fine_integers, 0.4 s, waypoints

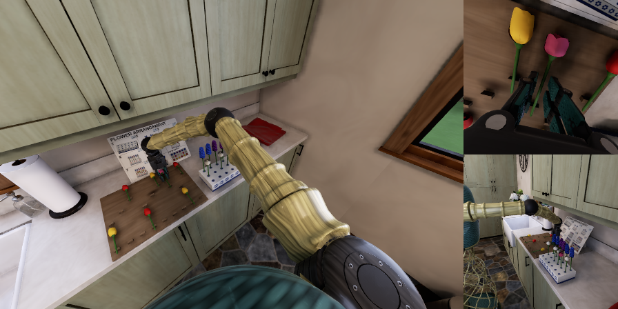R 904 -34 45, -13 -2 -99, 13 -99 0, 22. Base. Camera 123 -46 770, 65 -41 -64, -53 -85 0
90390,-3420,4534,31157,2095,-2020,2201,0,0,0

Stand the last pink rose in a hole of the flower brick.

90358,-3473,3405,31161,2085,-1972,2202,-5,-1,-4
